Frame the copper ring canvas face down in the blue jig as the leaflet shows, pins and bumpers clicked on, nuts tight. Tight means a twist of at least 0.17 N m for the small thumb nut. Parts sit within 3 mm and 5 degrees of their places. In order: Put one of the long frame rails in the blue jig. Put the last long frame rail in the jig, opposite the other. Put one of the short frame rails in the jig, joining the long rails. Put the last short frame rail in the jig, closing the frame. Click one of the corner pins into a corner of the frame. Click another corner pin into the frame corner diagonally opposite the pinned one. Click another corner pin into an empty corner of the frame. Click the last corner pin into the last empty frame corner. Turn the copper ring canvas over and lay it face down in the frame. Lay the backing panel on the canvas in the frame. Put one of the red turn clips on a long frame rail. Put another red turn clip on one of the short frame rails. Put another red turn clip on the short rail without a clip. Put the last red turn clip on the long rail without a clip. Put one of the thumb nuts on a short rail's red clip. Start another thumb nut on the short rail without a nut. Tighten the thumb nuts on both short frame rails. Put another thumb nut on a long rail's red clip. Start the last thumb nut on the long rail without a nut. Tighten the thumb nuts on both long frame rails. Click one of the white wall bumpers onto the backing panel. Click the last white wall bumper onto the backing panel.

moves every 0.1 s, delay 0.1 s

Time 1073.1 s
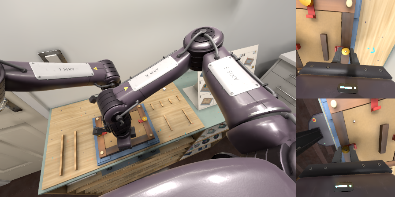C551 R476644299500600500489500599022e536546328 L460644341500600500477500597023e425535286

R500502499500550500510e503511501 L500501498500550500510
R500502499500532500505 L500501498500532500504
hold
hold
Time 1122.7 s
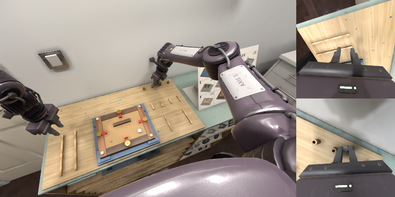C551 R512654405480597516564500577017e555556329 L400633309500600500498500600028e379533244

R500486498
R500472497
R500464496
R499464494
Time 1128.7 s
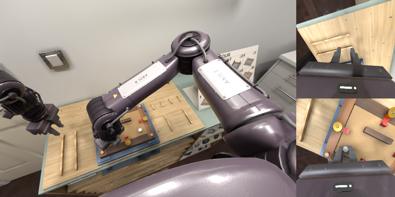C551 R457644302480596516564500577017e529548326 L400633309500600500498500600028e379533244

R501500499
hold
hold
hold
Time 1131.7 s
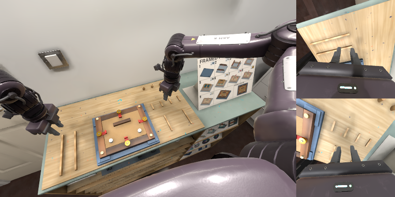C551 R526632357500600500563500577028e585538319 L400633309500600500498500600028e379533244

hold
hold
hold
hold
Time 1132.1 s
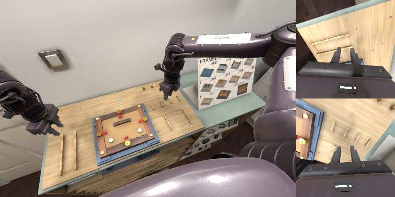C551 R526632357500600500564500577028e585539320 L400633309500600500498500600028e379533244

hold
R500499498
hold
hold
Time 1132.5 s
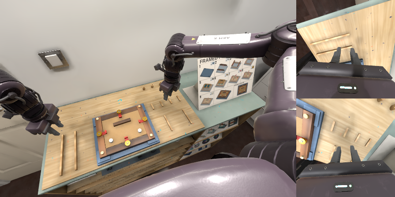C551 R526632357500600500564500577028e585539320 L400633309500600500498500600028e379533244

R500500499
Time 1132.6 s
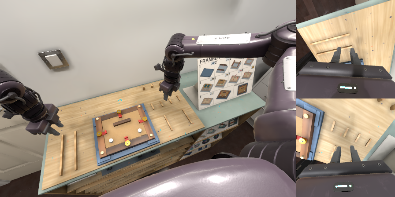C551 R526632357500600500564500577028e585539320 L400633309500600500498500600028e379533244

hold
hold
hold
hold
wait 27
done
